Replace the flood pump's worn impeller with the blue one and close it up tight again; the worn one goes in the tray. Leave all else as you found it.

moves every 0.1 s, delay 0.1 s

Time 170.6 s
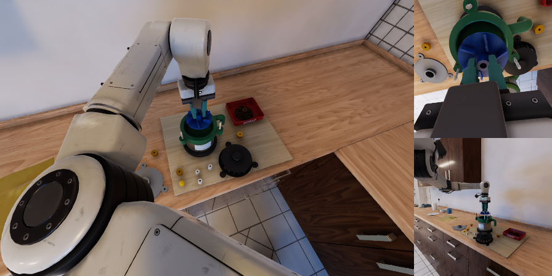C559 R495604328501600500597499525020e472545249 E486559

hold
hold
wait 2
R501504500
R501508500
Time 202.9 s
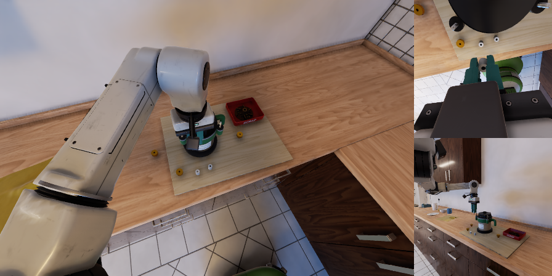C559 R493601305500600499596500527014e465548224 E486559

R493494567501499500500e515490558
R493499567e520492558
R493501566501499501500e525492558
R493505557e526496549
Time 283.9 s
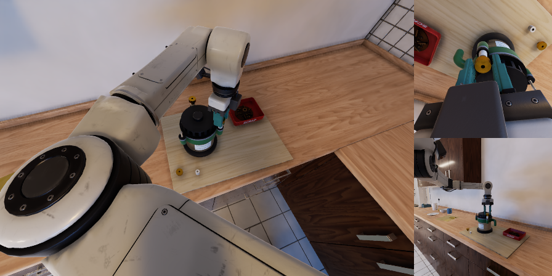C559 R514604324500600500459500409032e473542252 E486559

R500500500500444500500
R500499500499444500500
R501500500499443500500e502507501
R500500500500443500500
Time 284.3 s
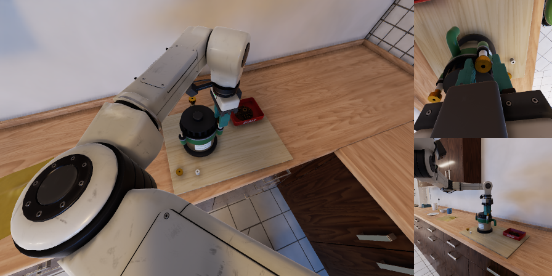C559 R514604324500600500530500405032e473545251 E486559

R500499499500444500500
R500500499500444500500e501508498
R500500500500443500500
R500499500500443500500
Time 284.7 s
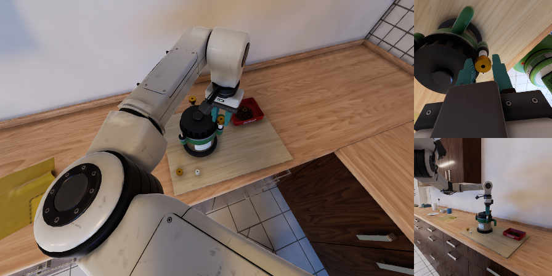C559 R514605323500600500595500467032e474549251 E486559

R501500500500443500500e503509501
R501500500500444500500
R500500500500444500500
R500500500500443500500e504511500
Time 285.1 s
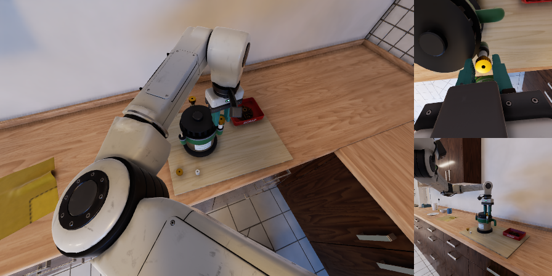C559 R514605324500600500588500548032e475553251 E486559

R500499500500443500500
R500499500500444500500e504510500
R500500500500444500500e500500500
R500500500500443500500e499498500
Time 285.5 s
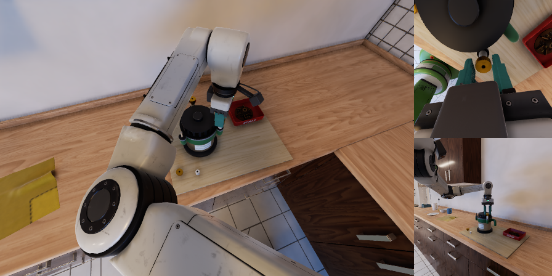C559 R514605324500600500524500597032e477558251 E486559

R500500499500447500500
R500500499500467500500
R500499500500487500500
hold
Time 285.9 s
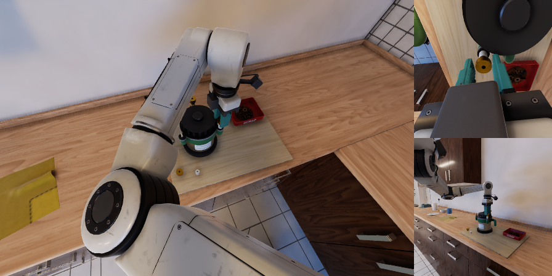C559 R514605323500600500456500590032e477559250 E486559

hold
R501500500500501500468
hold
hold
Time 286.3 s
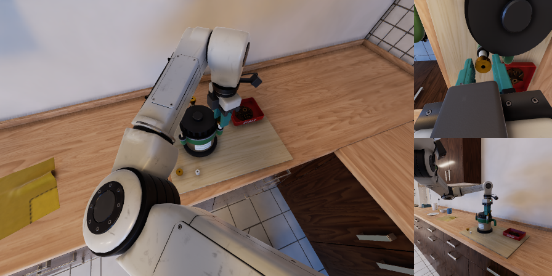C559 R514605324500600500454500589032e477559251 E486559

hold
hold
hold
R500500500500504500500
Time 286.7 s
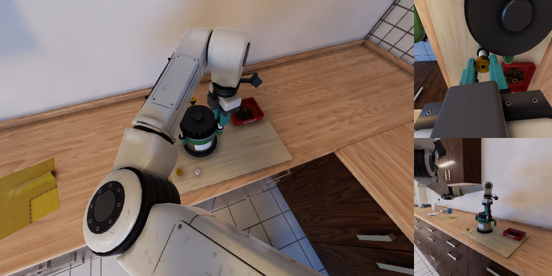C559 R514605324500600500454500589023e477559251 E486559

R500500500500522500500e497492500
R500500500500542500500
R500500500500553500500
R500500500500555500500e495487500
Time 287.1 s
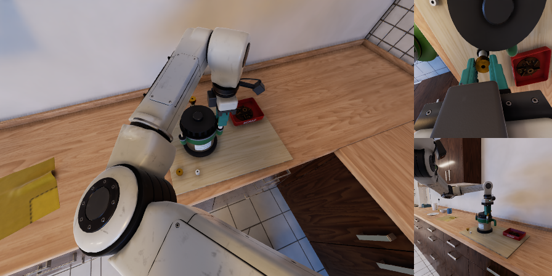C559 R514605324500600500484500599023e476557251 E486559

R500500500500555500500
R500500500500555500500
R500500500500556500500e497489500
R500500500500556500500
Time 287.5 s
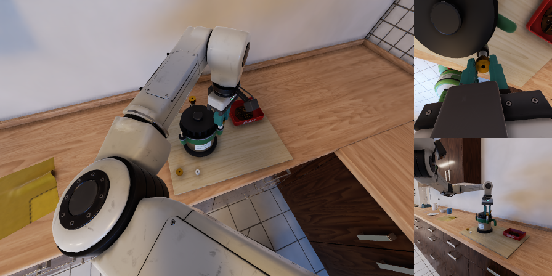C559 R514605324500600500560500580023e475552251 E486559

R500500500500555500500
R500500500500555500500e498491501
R500500500500556500500
R500500500500556500500e498490501
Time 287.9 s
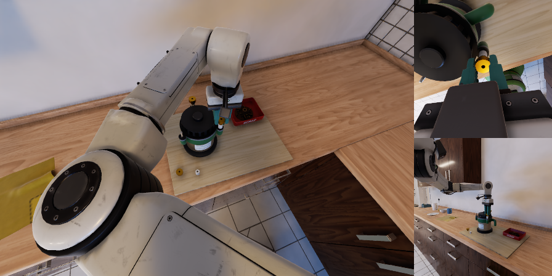C559 R514605324500600500599500511023e474548251 E486559

R500500500500555500500
R500500500500555500500
R500500500501555500500e498490500
R500500500501555500500
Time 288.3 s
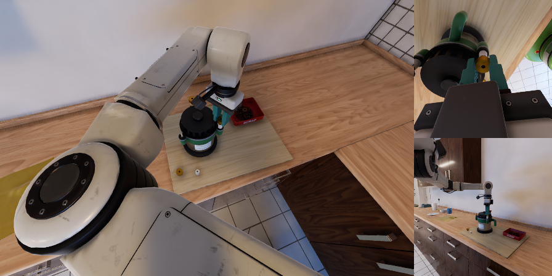C559 R514605324500600500576500435023e473545252 E486559

R500500500500556500500
R500500500500556500500
R500500500500555500500e499494500
R500500500500552500500
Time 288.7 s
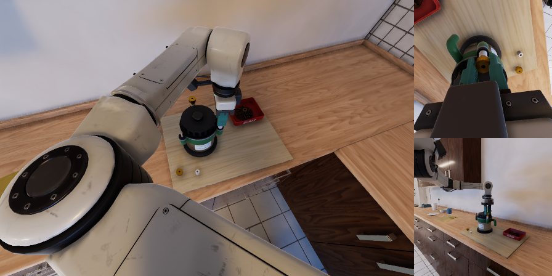C559 R514605324500600500496500400023e473542252 E486559

R500500500500534500500
hold
hold
hold
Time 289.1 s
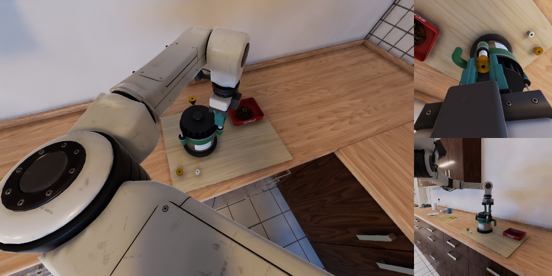C559 R514605324500600500458500409023e473540252 E486559

hold
hold
R501500499
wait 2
R500501499500526500500e499494500
R500501499500547500500
R500501499500537500500
R500501499500516500500
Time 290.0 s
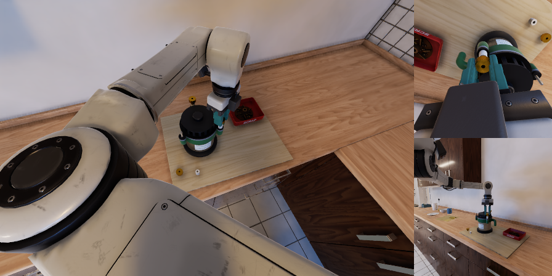C559 R514605324500600500432500427023e472539252 E486559

hold
hold
R500500499500501500510
R500500499500499500508
R500500499500497500500
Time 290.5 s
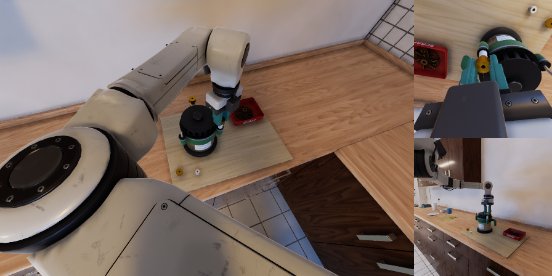C559 R514605324500600500423500436024e472539252 E486559

R500500499500492500500
R500500500500476500500
R500500500500459500500e501502501
R500500500500450500500
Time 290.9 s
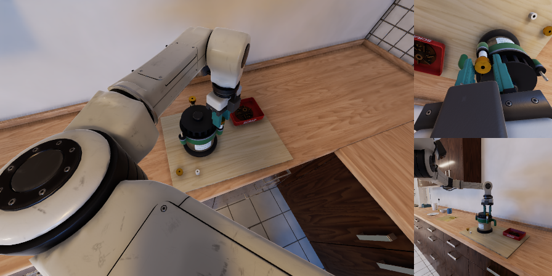C559 R514605323500600500436500423034e472540252 E486559

R500500500500448500500
R501500500500448500500e501506500
R500499500500448500500
R500499500500448500500e501503501
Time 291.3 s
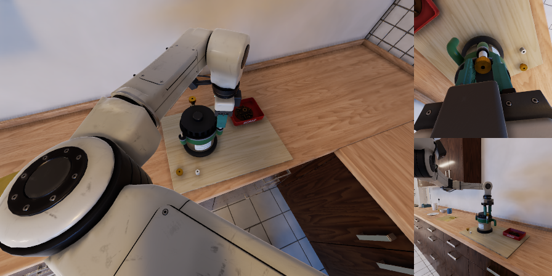C559 R514605323500600500495500400032e473542252 E486559

R500500500500448500500
R501500500500448500500
R501500499500448500500e501507499
R500499500500448500500
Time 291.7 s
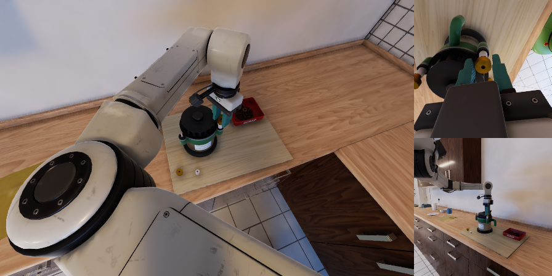C559 R514605324500600500573500431032e473544251 E486559

R500500500500452500500
R500500500500469500500
hold
hold
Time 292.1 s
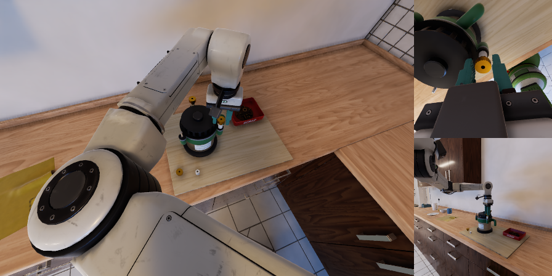C559 R514605323500600500599500488032e474547251 E486559

hold
R500500500500500500468
hold
hold
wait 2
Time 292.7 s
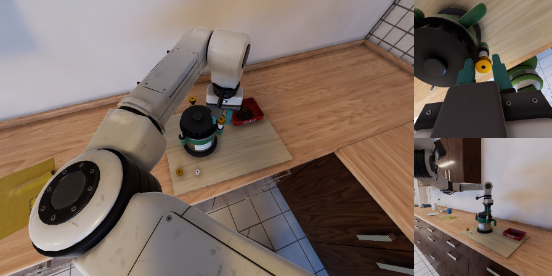C559 R514605324500600500599500490030e474547251 E486559

hold
R500500499500508500500e499496500
R500500499500521500500
R500500500500531500500
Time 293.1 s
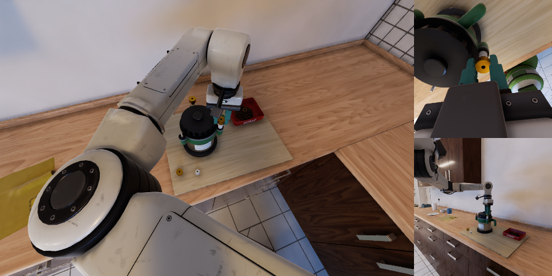C559 R514605324500600500599500486024e473547251 E486559

R500499500500535500500
R500499500500535500500e499493501
R500499500500534500500
R500499500500534500500
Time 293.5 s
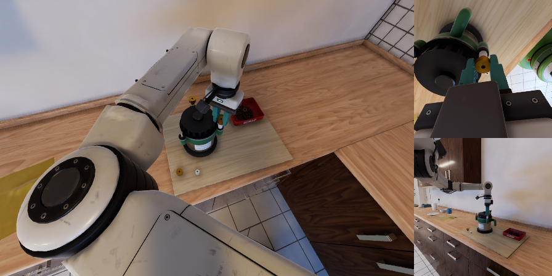C559 R514605323500600500582500443024e473545251 E486559

R500500500500534500500
R500500500500536500500e499493501
R500500500500536501500
R500499500500535500500
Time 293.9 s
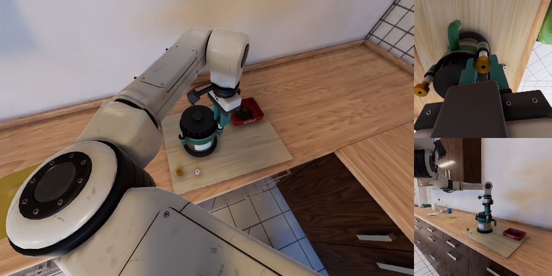C559 R514605324500600500546500411025e473543252 E486559

R501499500500534500500
R500499499500527500500
hold
R500500499500504500500
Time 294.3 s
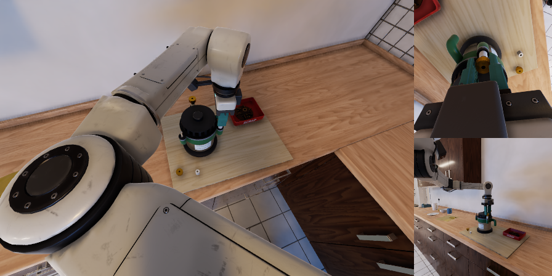C559 R514605324500600500502500400023e473542252 E486559

hold
hold
R500500499500502500515
hold
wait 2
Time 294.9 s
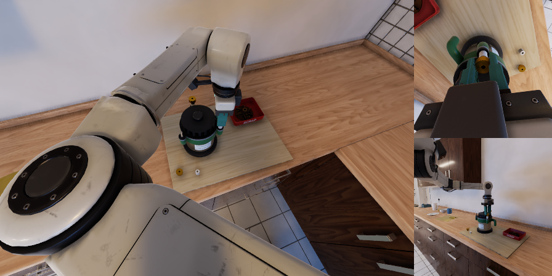C559 R514605323500600500499500400023e473542252 E486559

R500499500
hold
R500493500500499500500
R500483500500496500500e499489501
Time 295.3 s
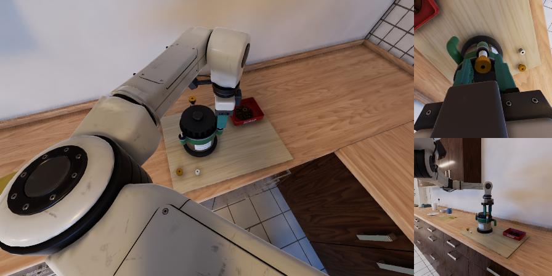C559 R514605323500600500498500400038e473542252 E486559

R497478496500484500500
R492481488500467500500
R485489477500453500500
R480496468500444500500
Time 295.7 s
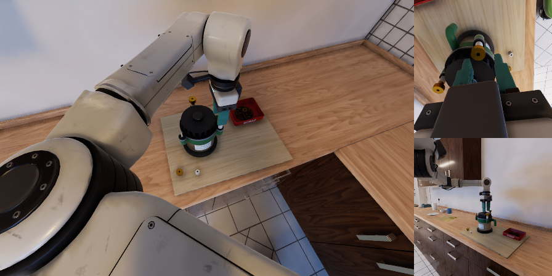C559 R511597320500600500532500405038e471538249 E486559

R476508463500441500500
R474522462500440500500
R476538464499445500500e496529456
R480551469499452500500e501534460
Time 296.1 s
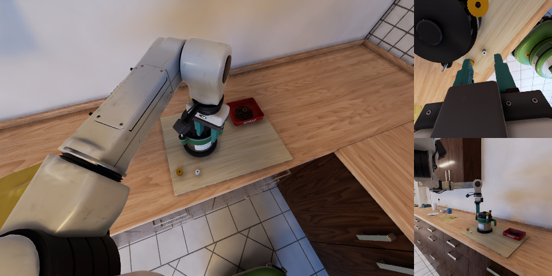C559 R501603305500600500592500462038e466545232 E486559

R483560474500460500500e507539465
R485565478500467500500e514547468
R489559483500476500500
R495548490500486500500
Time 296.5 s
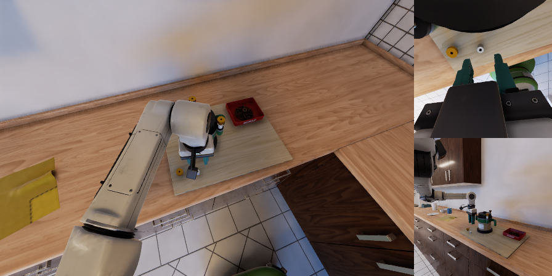C559 R494629294500600500599500516038e469562216 E486559

R498531496
R499514499
R500502500500500500500
hold
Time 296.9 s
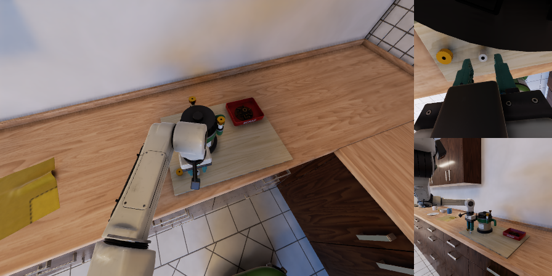C559 R493640292500600500597500524038e473571213 E486559

hold
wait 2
R500507500500500500496
R500514500
R500518501
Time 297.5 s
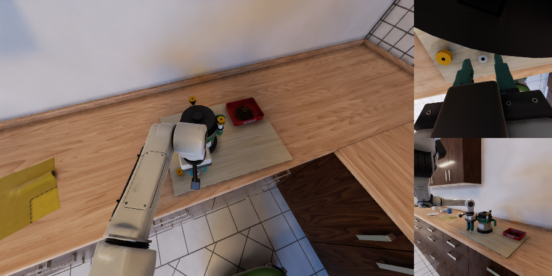C559 R493642293500600500597500525038e473571213 E486559

R500516501
R500510500
hold
hold
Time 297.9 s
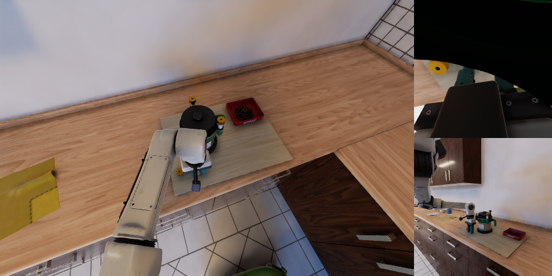C559 R493647293500600500597500525034e475574213 E486559

hold
hold
hold
R500500500500500500466
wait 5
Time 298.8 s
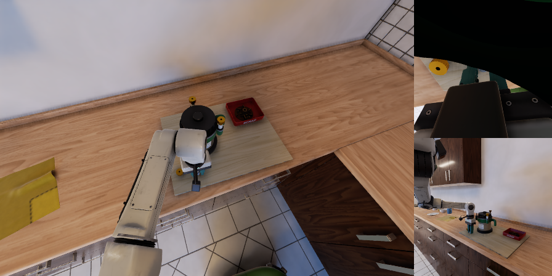C559 R493648293500600500597500525018e475575213 E486559

hold
hold
R500491500500502500500
R500476500500507500500
